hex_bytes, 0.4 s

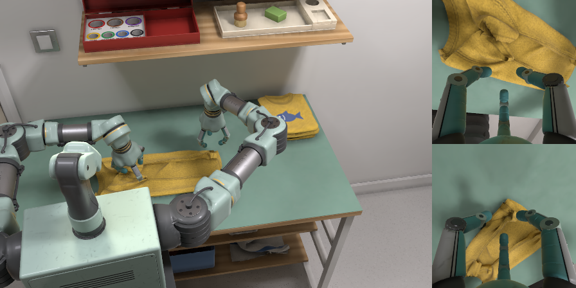R -5 1124 1166, -2 99 13, 22 13 -97, 50, tips 0 -33 147, 29 16 147, -29 16 147. L -262 1101 995, 10 97 23, 47 -25 85, 50, tips 0 33 146, 29 -16 146, -28 -16 146. Base. Camera 1993, 1 70 71, 100 -1 0

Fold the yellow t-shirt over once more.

7F87EE86C79F7ED737A588008008008008008008008008007C17EA81781E7CB4E6A63800800800800800800800800800800800800
